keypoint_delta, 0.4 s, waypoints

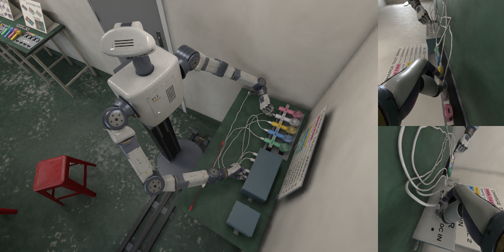R 190 1162 317, 74 57 -36, 48 -7 87, 2, tips 15 34 124, 16 58 125, 7 45 62, -10 43 56, -22 42 50. L 436 1163 735, 69 53 -49, 49 15 86, 0, tips 14 -35 124, 16 -56 125, 7 -45 63, -10 -43 56, -22 -42 51. Base. Camera 1214, -10 86 50, 99 11 0

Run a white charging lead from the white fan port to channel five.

R510502492502500504498500496t505535482i507466480m500500500r500500500l500500500 L510502494499499497503500505t507463481i507532481m500500500r500500500l500500500 B500500500
